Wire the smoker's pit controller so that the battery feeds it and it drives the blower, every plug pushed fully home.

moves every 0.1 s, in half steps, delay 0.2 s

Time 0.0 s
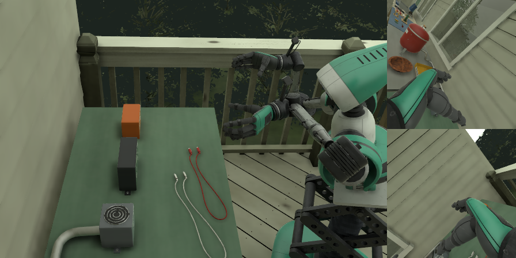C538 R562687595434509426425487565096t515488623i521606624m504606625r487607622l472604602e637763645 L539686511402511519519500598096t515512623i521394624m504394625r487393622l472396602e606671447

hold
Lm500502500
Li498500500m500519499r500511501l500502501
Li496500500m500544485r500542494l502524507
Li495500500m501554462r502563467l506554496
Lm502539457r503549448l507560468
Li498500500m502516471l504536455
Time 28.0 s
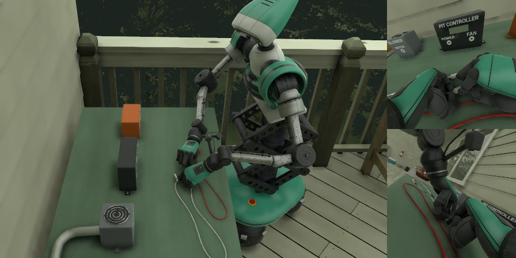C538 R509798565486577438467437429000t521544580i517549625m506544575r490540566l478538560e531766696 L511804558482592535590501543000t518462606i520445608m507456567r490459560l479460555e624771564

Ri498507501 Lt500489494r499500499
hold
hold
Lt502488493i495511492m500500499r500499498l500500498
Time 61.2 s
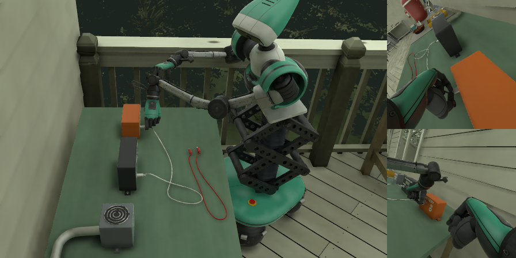C538 R470772695475576440431442456000t521544580i517546624m506544575r490540566l478538560e570767775 L461793631487599504491495599000t516459606i518444609m507455563r490457556l478458551e543754623

hold
hold
R500498504e501506494
Re503514488
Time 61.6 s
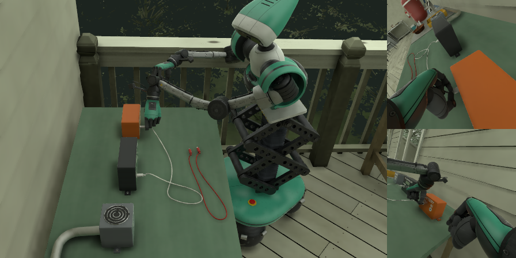C538 R470772695475576440431443456000t521544580i517546624m506544575r490540566l478538560e571767775 L462793631488599504491495599000t516459606i518444609m507455563r490457556l478458551e543755623

Re504520483
Re498494504
L498498502
hold
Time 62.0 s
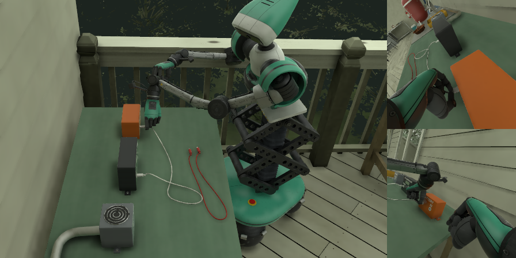C538 R470772696475576440431442456000t521544580i517546624m506544575r490540566l478538560e571769773 L462793631488599504490495599000t516459606i518444609m507455563r490457556l478458551e543755623

Le495496494
Le492490479
Le486482469
Le486476465
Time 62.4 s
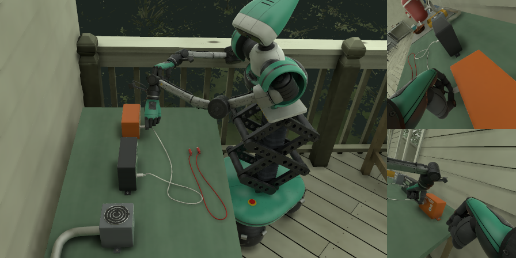C538 R470772696475576440431442456000t521544580i517546624m506544575r490540566l478538560e571768774 L462793631488599504490495599000t516459606i518444609m507455563r490457556l478458551e543754623

Le484472468
Le484470470
Le485468474
Le487464475
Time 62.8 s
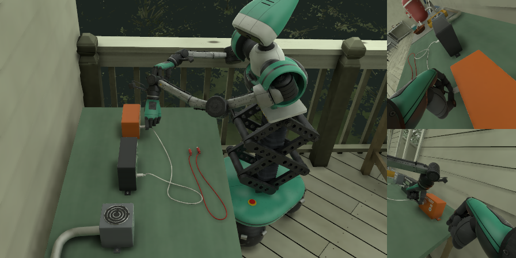C538 R470772696475576440431442456000t521544580i517546624m506544575r490540566l478538560e571768774 L462793631487599503490495599000t516459606i518444609m507455563r490457556l478458551e540750616

Le488460479
Le488460483
Le488458487
L498498500e489456489
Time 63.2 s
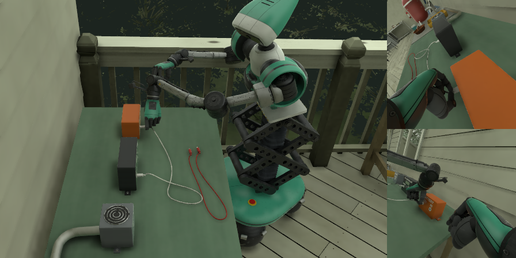C538 R470772696475576440431442456000t521544580i517546624m506544575r490540566l478538560e571768774 L462793631487599503490495599000t516459606i518444609m507455563r490457556l478458551e537743610

Le489454493
L498498500502500500500t503486492i503515491e492458497
L500498500t502493495i502509494m500501503r500501502l500501501e496474496
L502498502t501503499i500498497m500501506r500501504l500501503
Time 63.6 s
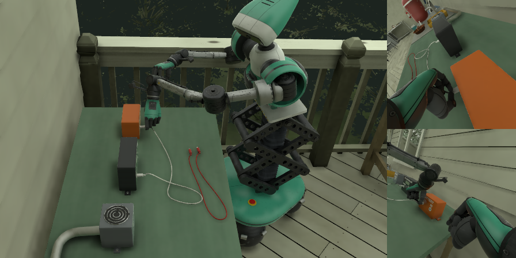C538 R470772696475576440431442456000t521544580i517546624m506544575r490540566l478538560e571768774 L462793631488599503490495599000t516459606i518444609m507455563r490457556l478458551e535734608

L502498502t501510500i499492498m500501510r500502508l501502505
L504498502t501512501i499491499r500501505
Lt500509501i499493501m500500505
Lt500503501i500498501r500500502l500500502
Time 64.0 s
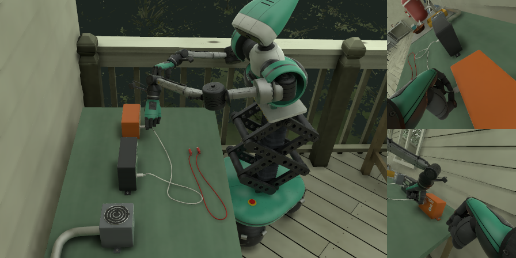C538 R470772696475576440431443456000t521544580i517546624m506544575r490540566l478538560e571768774 L462793632488599504490495599000t517463605i518441607m507456569r490459560l478460554e534730607

L502498500
L502496500r500500502l500500502
L504488500r500500502l500500502
L510480501t500500499
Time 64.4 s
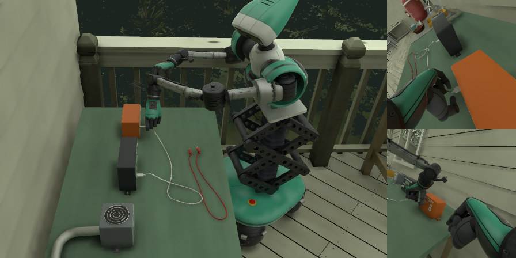C538 R470772696475576440431442456000t521544580i517546624m506544575r490540566l478538560e571768774 L462793632488599504490495599010t517471607i518435608m507456574r490459564l478461557e534730607

L516470502
L522464502500502500500l501500501
L528466501500512502500
L534474500502522504500
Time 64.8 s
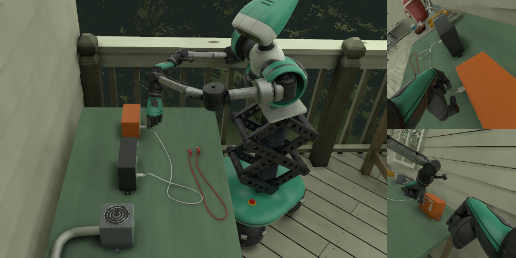C538 R470772696475576440431442456000t521544580i517546624m506544575r490540566l478538560e571768774 L464789632488599504490495599010t518471606i518435608m507456574r490459566l478461559e535729604

R502498500 L540476501502530504500
L545474505502532504500
L545474509503534506500e520480443
L546476515503536506500
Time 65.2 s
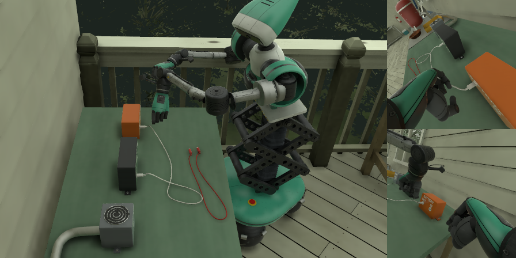C538 R470772696475576440431442456000t521544580i517546624m506544575r490540566l478538560e571768774 L471783632486599507506493600010t517471606i518435608m507456574r490459566l479461560e537726592

L545478521502536504500
L543480523503534506500
L543482525503534506500
L543482525502534504500
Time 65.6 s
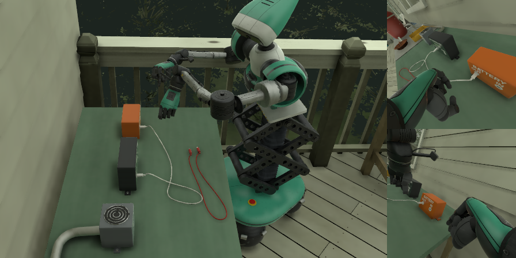C538 R470772696475576440431442456000t521544580i517546624m506544575r490540566l478538560e571768774 L480778634484598512529493596010t517471606i518435608m507456574r490459566l479461560e541723580

L543480525503534506500
L543480525503534506500e517486474
L543482527503534506500e517484476
L543482527503534506500
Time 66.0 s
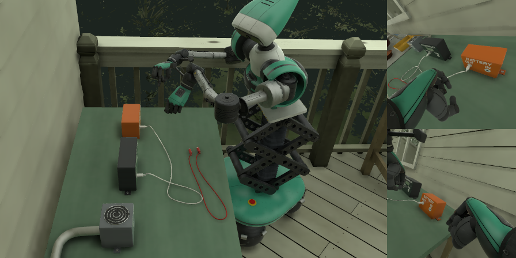C538 R470772696475576440431442456000t521544580i517546624m506544575r490540566l478538560e571768774 L491773640483597519555493583010t517471606i518435608m507456574r490459566l479461560e545722573

L543480525503534506500
L543482525503534506500
L541482526503534506500
L541482526503534506500
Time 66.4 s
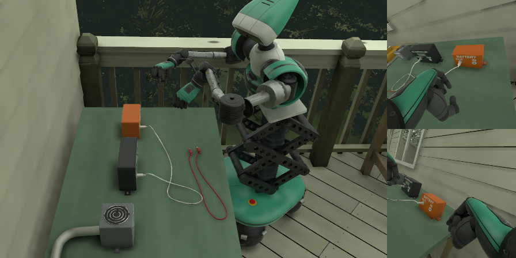C538 R470772696475576440431442456000t521544580i517546624m506544575r490540566l478538560e571768774 L501769646485595525575495566010t517471606i518435608m507456574r490459566l479461560e549719568

L543482527503534506500
L541484528503534506500e518490480
L539492526503534506500
L537500524502532504500
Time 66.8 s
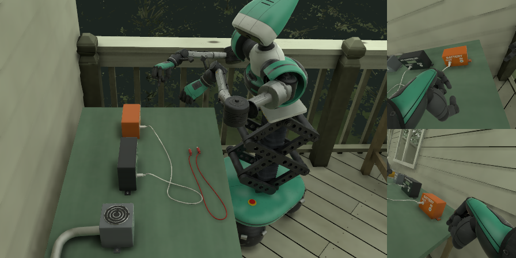C538 R470772696475576440431442456000t521544580i517546624m506544575r490540566l478538560e571768774 L510765652487594531589497545010t517471606i518435608m507456574r490459566l479461560e552719564

L532508519502528504500
L526512515502522504500
L519512512502516502500
L511508511502512502500
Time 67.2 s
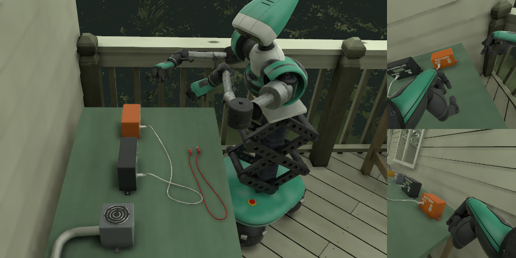C538 R470772696475576440431442456000t521544580i517546624m506544575r490540566l478538560e571768774 L518765657491593535598501522010t517471606i518435608m507456574r490459566l479461560e556719560

L505504506
L500500500500502500500
L500500498
hold
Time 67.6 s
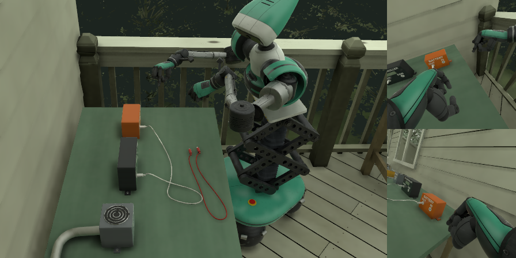C538 R470772696475576440431442456000t521544580i517546624m506544575r490540566l478538560e571768774 L521767659493593537599502513010t517471606i518435608m507456574r490459566l479461560e557720559

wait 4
R498500500
hold
hold
hold
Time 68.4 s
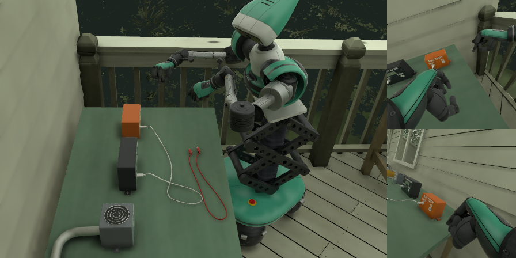C538 R470772696475576440431442456000t521544580i517546624m506544575r490540566l478538560e571768774 L521767659494593537599502513010t517471606i518435608m507456574r490459566l479461560e557720559

B501504501
B503514505
B506527509
R501498492 B508539513
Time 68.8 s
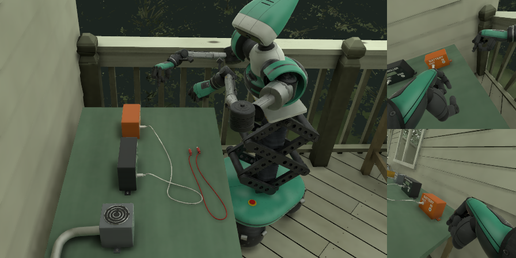C538 R470772696475576440431442456000t521544580i517546624m506544575r490540566l478538560e571768774 L521767658494593536599502513010t517471606i518435608m507456574r490459566l479461560e557720558

B510548517
B512555519
B513559520
B512560521
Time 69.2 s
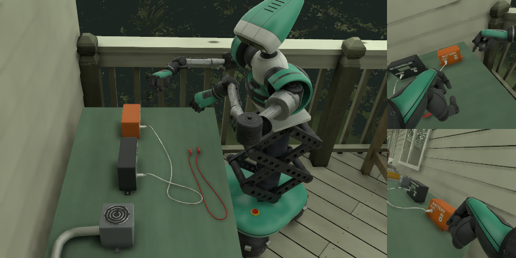C538 R470772669478576439434442452000t521544580i517546624m506544575r490540566l478538560e567768756 L522767634492593536598502518010t517471606i518435608m507456574r490459566l479461560e562720540

B511557520
L502498502 B511551518
B509542515
B506531511
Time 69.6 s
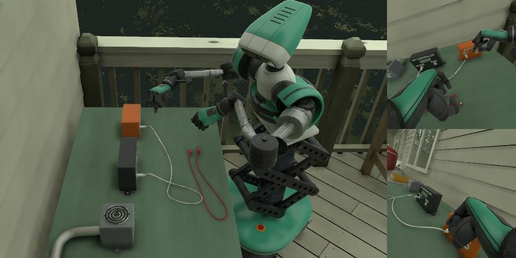C538 R470772638481576438436443449000t521544580i517546624m506544575r490540566l478538560e563768727 L525767606490593536597502523010t517471606i518435608m507456574r490459566l479461560e571720511

B504518506
hold
hold
hold
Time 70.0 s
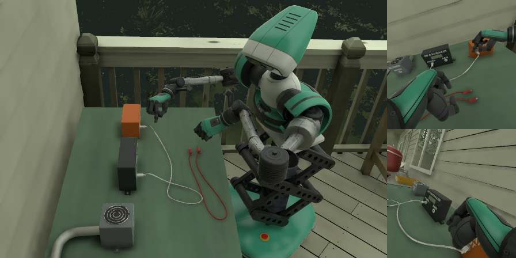C538 R472771619483576438438443447000t521544580i517546624m506544575r490540566l478538560e561768711 L528767589489593536596502526010t517471606i518435608m507456574r490459566l479461560e577720495

hold
hold
R498504516498496500500 L501518506
R494508537496492498500 L500538518
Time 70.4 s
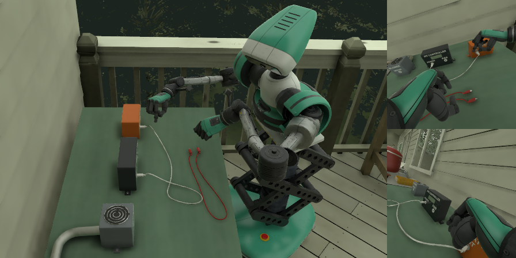C538 R472772620483576438438442447000t521544580i517546624m506544575r490540566l478538560e561768711 L527767589489593535596502526010t517471606i518435608m507456574r490459566l479461560e576720495

R490512553494488497500 L499556526
R489514562492484497500 L499566530500502500500e472536523
R488516568490482497500 L500574532e473540527
R488514568490482497500 L500574532e475544529
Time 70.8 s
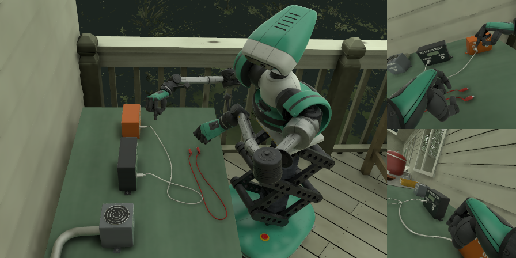C538 R471774628488574434441441445000t521544580i517546624m506544575r490540566l478538560e563769710 L527776593489593535597501526010t517471606i518435608m507456574r490459566l479461560e573725498

R491514559492484497500 L501566528e481540526
R492512551494488497500 L501556524500500502500e484534522
R492508539496490496500 L500542518
R495506529496492498500 L499530512
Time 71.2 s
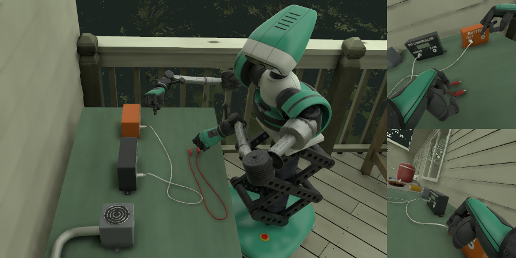C538 R470776640497570428447438442000t521544580i517546624m506544575r490540566l478538560e562771708 L527790599489593536597501525010t517471606i518435608m507456574r490459566l479461560e568734504

R498502514 L501516506
R500500504
hold
L500498500
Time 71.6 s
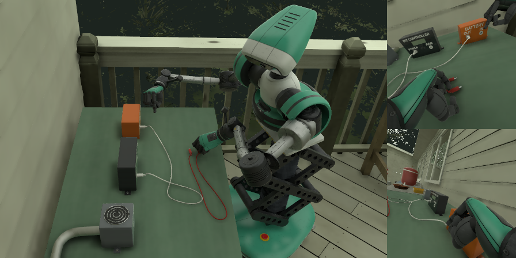C538 R469778647501567426449437442000t521544580i517546624m506544575r490540566l478538560e560771707 L528797602489593536597502525010t517471606i518435608m507456574r490459566l479461560e566738507

hold
L500498500500502500500
hold
hold
L491516493500498500500
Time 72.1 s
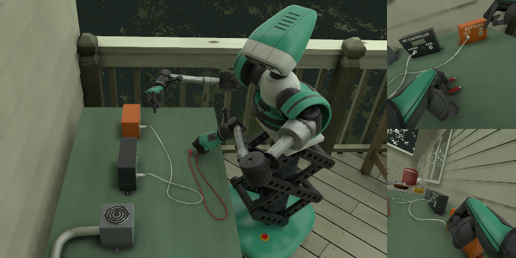C538 R469778647502567426449437442000t521544580i517546624m506544575r490540566l478538560e560771707 L528797602489593536597502525010t517471606i518435608m507456574r490459566l479461560e567738507

L482532486
L482536486
L487532489e506506497
L491518493e502500498
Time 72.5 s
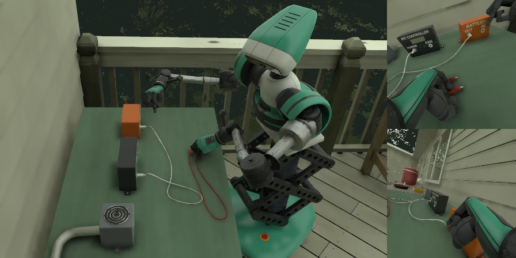C538 R469778647502567426449437442000t521544580i517546624m506544575r490540566l478538560e560771707 L525801601489593536597502525010t517471606i518435608m507456574r490459566l479461560e567740507

hold
hold
Lt499500501
hold
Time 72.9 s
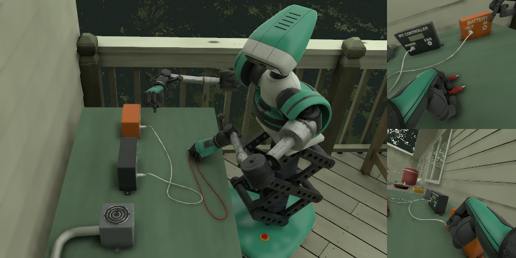C538 R469778647502567426449437442000t521544580i517546624m506544575r490540566l478538560e560771707 L524804600489593536597502525010t518471606i518435608m507456574r490459566l479461560e568740507

hold
hold
Lt499495501i500505500
L498502498500498500500t499495500
Li500505500
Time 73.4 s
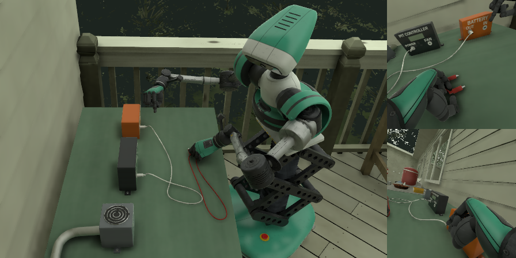C538 R469778647502567426449437442000t521544580i517546624m506544575r490540566l478538560e560771707 L524804600489593536597502525009t518471606i518436608m507456574r490459566l479461560e568740507

Li501505500
L500502498i501505500
Lt500498501i501505500
Lt500497501i501505500
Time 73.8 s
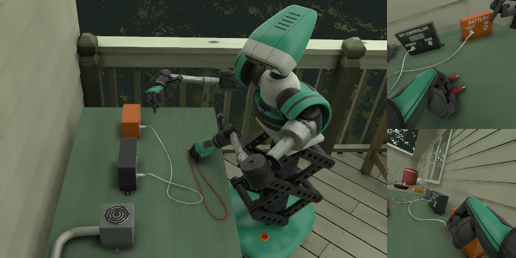C538 R469778647502567426449437442000t521544580i517546624m506544575r490540566l478538560e560771707 L523804600489593536597502526002t518466606i518441608m507456574r490459566l479461560e568740507

Lt499502500i500505499
Lt500498499i500504498
Lt500492496i501508495m500500498r500500497l500500498
Lt501486493i503512491m500500497
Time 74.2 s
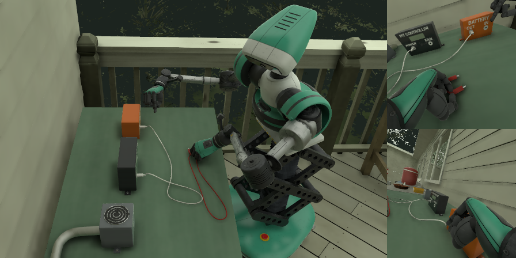C538 R469778647502567426449437442000t521544580i517546624m506544575r490540566l478538560e560771707 L523804599488593536597502526000t518465607i519446609m507456574r490459566l479461560e568740507

Lt501485492i503513491m500500497r500500497l501500497
Lt501486493m500500497r500500497
Lt501488494i502511494m500500497r500500497l501500498
L500500500t501486493i503512493m500500497r500500497l500500498
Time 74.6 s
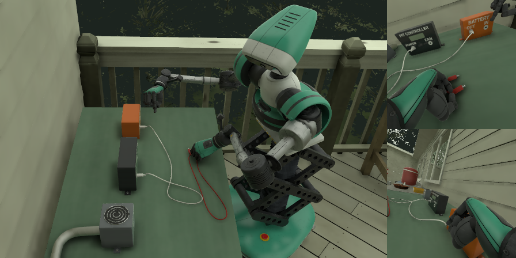C538 R469778647502567426449437442000t521544580i517546624m506544575r490540566l478538560e560771707 L523804599489593536597502526000t518464605i519449607m507456571r490459563l479461557e568741507

L500490500502498500500m500500497r500500497l500500498
L500478500502494498500i503512492m500500497l500500498
L498460500504490496500t501489495i502509494m500500497r500499497l500499498
L496446498506484495500t500493497i501506497m500500497l500499498e490480501
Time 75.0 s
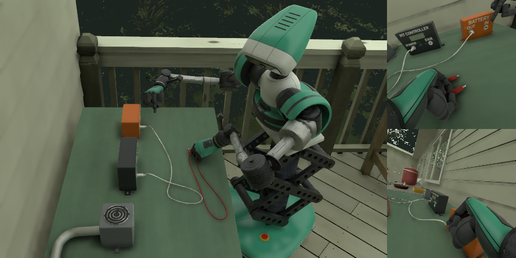C538 R469778647502567426449437442000t521544580i517546624m506544575r490540566l478538560e560771707 L523804599489593536596502526000t518464606i519449607m507456568r490459560l479461555e568740506

L485456490507476493500m500499498
L474474485507472491500t501492496i502507496r499499499l500499499
L468488481509468489500m500499499l500499499
L466496480509466489500i500507496r500499499
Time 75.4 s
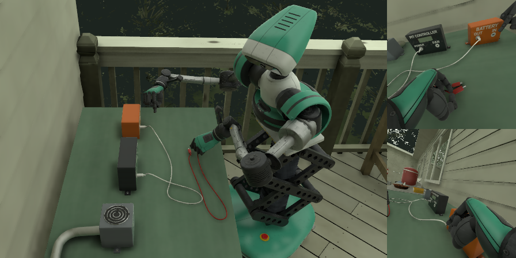C538 R469778647502567426449437442000t521544580i517546624m506544575r490540566l478538560e560771707 L522794598488592538592497538000t518464607i519448608m507456564r490459557l479460552e567737506

L465498478509466489500t501493497r500499499
L465498478509466489500i497506496e493502509
L463498478509468491500e491500509
L463498478509468491500e493504511
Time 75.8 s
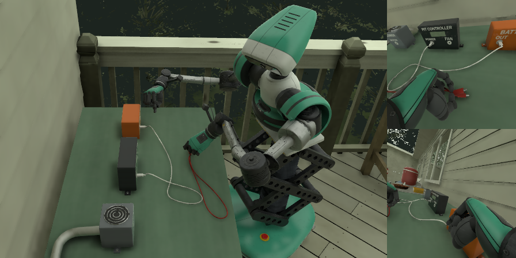C538 R469778647502567426449437442000t521544580i517546624m506544575r490540566l478538560e560771707 L514793594486590541579486559000t517463606i521449608m507455563r490458556l478459551e566739508

L466500480511466489500t501495498i501505497m500500501r500500501l500500501e491506511
L464498480511466491500m499501502r500500502
L465500478509466491500m499501503r500501502l501501502
L465498478509468489500
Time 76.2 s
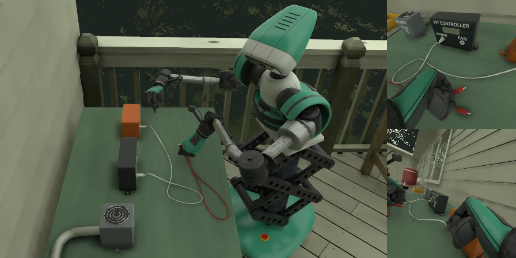C538 R469778647502567426449437442000t521544580i517546624m506544575r490540566l478538560e560771707 L506793590482588543561475575000t517464607i519448608m507455563r490457556l478459551e564740511

L465498478509468489500
L463496478509466491500
L464498480509466491500m500500502r500500501l500500501
L466500480509468489500e486498518
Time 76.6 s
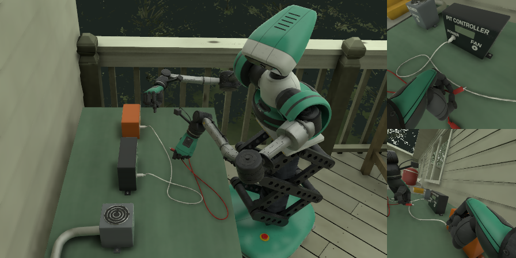C538 R469778647502567426449437442000t521544580i517546624m506544575r490540566l478538560e560771707 L499792586479587544541467585000t517464607i519448608m506456565r490458558l479460553e562742514

L465498478509468489500r500500501e486496518
L463496478509466491500r500500501e486498520
L466498480509468491500
L466500484509472491500l501500501
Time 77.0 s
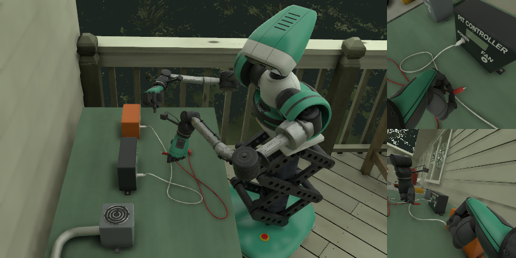C538 R469778647502567426449437442000t521544580i517546624m506544575r490540566l478538560e560771707 L489792581475586544512457590000t517464607i519448608m506456567r490458559l478460554e559742518

L458504487507476493500m500500501r500500501
L452506489506480495500
L459508493504486498500m500500502
L470506497502492498500r500501501l500500501
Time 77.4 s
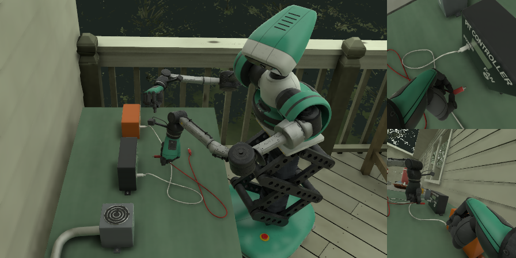C538 R469778647502567426449437442000t521544580i517546624m506544575r490540566l478538560e560771707 L481793578471585544490452587000t517464607i519448608m506456567r490458560l479460555e556742524

L484502500500496500500
hold
hold
Lm500500499r500499499l500500499
